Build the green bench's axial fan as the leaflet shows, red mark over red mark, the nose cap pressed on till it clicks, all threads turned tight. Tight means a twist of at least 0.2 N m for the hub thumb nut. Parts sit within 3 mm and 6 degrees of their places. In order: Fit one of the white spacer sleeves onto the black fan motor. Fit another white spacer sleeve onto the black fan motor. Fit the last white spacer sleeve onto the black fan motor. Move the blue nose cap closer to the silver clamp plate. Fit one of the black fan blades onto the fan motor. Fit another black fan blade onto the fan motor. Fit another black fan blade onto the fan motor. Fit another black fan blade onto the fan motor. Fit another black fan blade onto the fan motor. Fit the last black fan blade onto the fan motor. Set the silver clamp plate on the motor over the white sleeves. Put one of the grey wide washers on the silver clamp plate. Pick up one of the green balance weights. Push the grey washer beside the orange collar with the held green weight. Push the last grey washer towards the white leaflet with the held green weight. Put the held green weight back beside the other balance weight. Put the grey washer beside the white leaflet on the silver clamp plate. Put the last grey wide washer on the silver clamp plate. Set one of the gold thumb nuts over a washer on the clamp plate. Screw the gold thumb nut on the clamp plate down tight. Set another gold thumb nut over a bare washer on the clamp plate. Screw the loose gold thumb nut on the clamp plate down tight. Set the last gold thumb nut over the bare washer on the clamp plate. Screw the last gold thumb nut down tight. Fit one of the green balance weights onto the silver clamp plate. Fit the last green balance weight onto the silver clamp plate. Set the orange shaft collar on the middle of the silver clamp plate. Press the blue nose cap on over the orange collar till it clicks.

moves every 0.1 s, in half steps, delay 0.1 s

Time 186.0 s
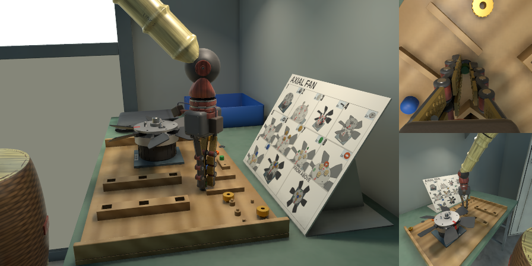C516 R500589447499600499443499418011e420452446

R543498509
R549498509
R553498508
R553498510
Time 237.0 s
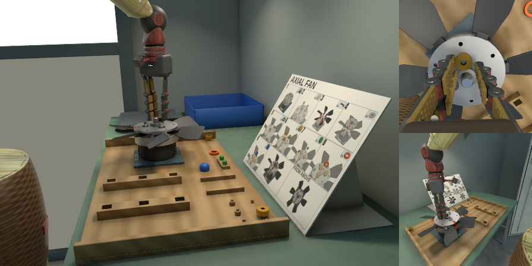C516 R466561512500600500589500454029e390435469

R516498531
R499496514
R482496495
R475496482
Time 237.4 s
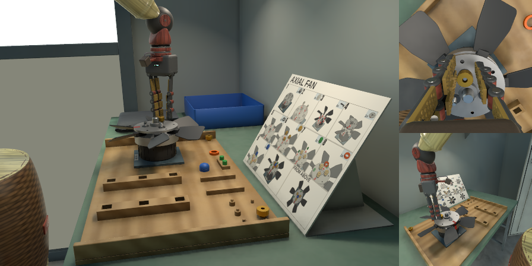C516 R469561517499600500589500454029e392437471

R480494477
R480496475
R482498475
R492498478
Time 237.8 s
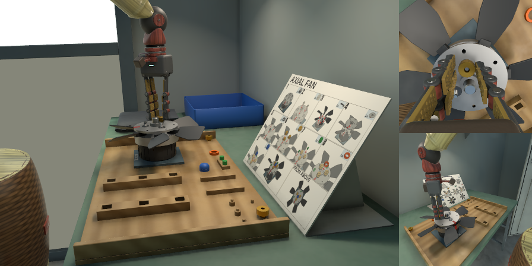C516 R465561513501600500589499454030e387434467

R507498485
R518496505
R520498523
R522498533
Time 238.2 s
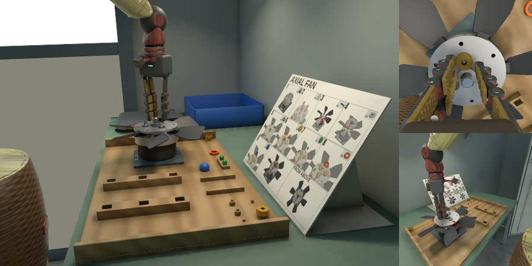C516 R466561512500600500589500454029e390435469

R516498531
R501496516
R482496497
R475494484
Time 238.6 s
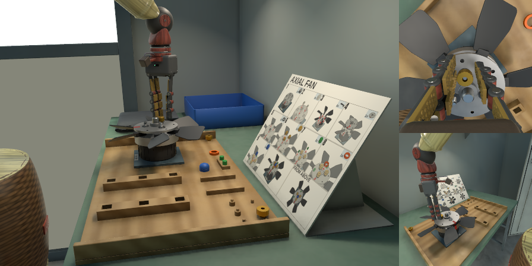C516 R468561517499600500589500454029e391436470

R480494477
R480496473
R480498471
R492498476
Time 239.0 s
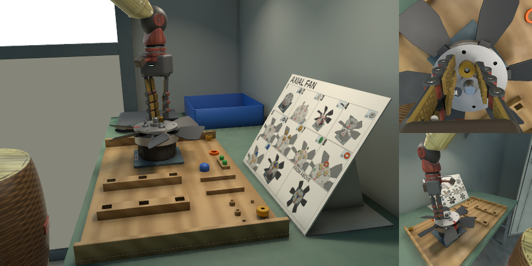C516 R465561513501600501589499454030e387434467

R505500486
R516498505
R520498523
R522498533
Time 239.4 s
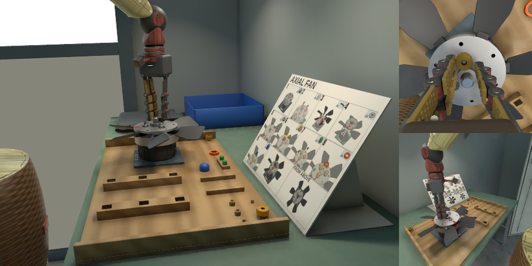C516 R466561511500600500589500454029e389435468

R518498531
R501496516
R482496497
R475494484
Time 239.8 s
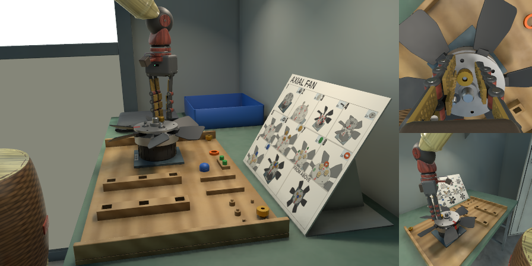C516 R468561517499600500589501454029e392437471

R480494477
R480496473
R480498471
R492498476
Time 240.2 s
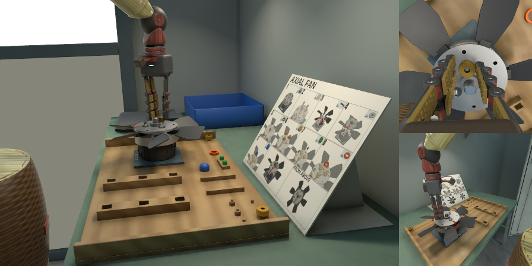C516 R465561513501600501589499454030e387434467

R507498485
R516498505
R520500523
R522498533
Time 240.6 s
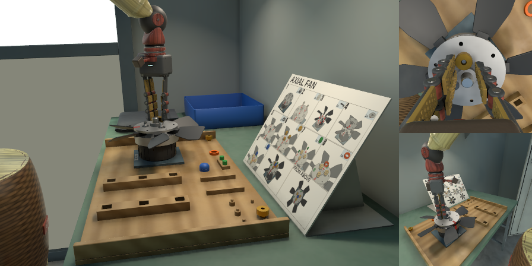C516 R466561511500600500589500454029e389435468

R522498533
R516496521
hold
R504494500
